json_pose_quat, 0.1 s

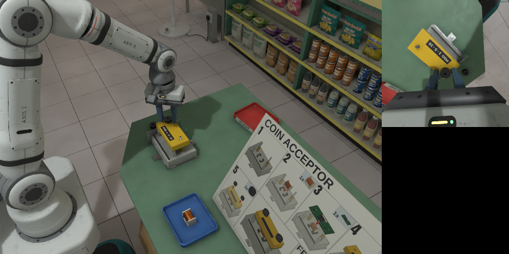R 487 86 106, 0 0 -100, -75 66 0, 31. Base. Camera 195 -640 807, 33 64 -69, 87 -49 -4
{"arm": {"position": [0.487, 0.086, 0.106], "rotation": [0.000, 0.413, -0.911, 0.002], "gripper": 0.031}, "base": [0.000, 0.000, 0.000]}

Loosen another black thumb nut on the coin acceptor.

{"arm": {"position": [0.487, 0.086, 0.105], "rotation": [-0.001, 0.412, -0.911, 0.002]}}
